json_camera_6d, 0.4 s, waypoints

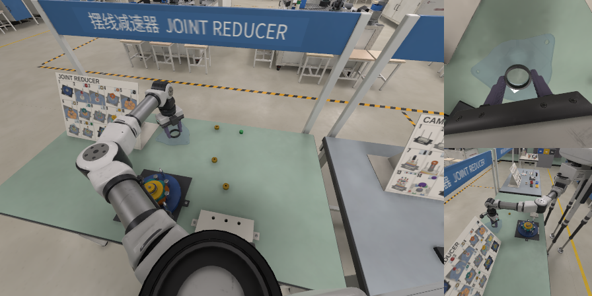R -229 -76 821, 0 65 76, 74 -51 44, 53. Base. Head -9 49. Camera 1419, 0 -66 -75
{"arm": {"position": [-0.229, -0.076, 0.821], "rotation": [-0.671, -0.565, 0.480, 0.741, -0.508, 0.439], "gripper": 0.053}, "base": [0.000, 0.000, 0.000], "head": [-0.149, 0.849]}

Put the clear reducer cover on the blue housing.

{"arm": {"position": [-0.241, -0.008, 0.673], "rotation": [-0.651, -0.572, 0.498, 0.759, -0.488, 0.431], "gripper": 0.043}, "base": [0.000, 0.000, 0.000], "head": [-0.149, 0.849]}
